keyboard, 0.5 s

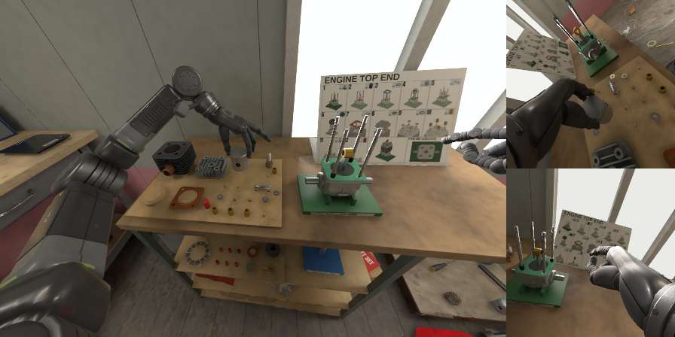R 358 227 230, -32 82 47, 30 -38 87, 0, tips 33 78 94, 29 110 121, 5 40 64, -10 38 59, -22 37 55. L -71 291 433, 0 100 0, -100 0 9, 50, tips 9 -18 128, 24 -83 128, 2 -82 130, -17 -145 97, -38 -123 85. Base. Head 25 30. Camera 407, -5 64 77, 100 8 0

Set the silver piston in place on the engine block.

L> d68 r71 s23 q24 x15
